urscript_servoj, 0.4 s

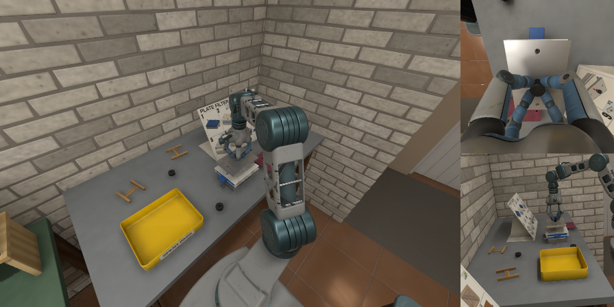R joints 87 -60 20 90 0 70 18, 431 -348 144, 0 0 -100, 71 -70 0, 22, tips 0 -20 155, 21 0 157, 0 21 157, -19 0 156. Torso joints 575. Base. Camera 2 105 705, 55 -51 -66, -69 -73 0
servoj([1.5216, -1.0554, 0.3488, 1.5725, -0.0043, 1.2163, 0.3138])
rq_move(220)
set_thumb([0.000, -0.020, 0.155])
set_index([0.021, 0.000, 0.157])
set_middle([0.000, 0.021, 0.157])
set_ring([-0.019, 0.000, 0.156])
set_torso([0.575])
set_base([0.000, 0.000, 0.0000])

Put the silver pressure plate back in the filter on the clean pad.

servoj([1.5244, -1.0592, 0.3627, 1.5954, -0.0039, 1.1793, 0.3147])
rq_move(243)
set_thumb([0.000, 0.001, 0.142])
set_index([-0.016, 0.000, 0.129])
set_middle([0.001, -0.016, 0.130])
set_ring([0.015, 0.000, 0.131])
set_base([0.000, 0.000, 0.0001])
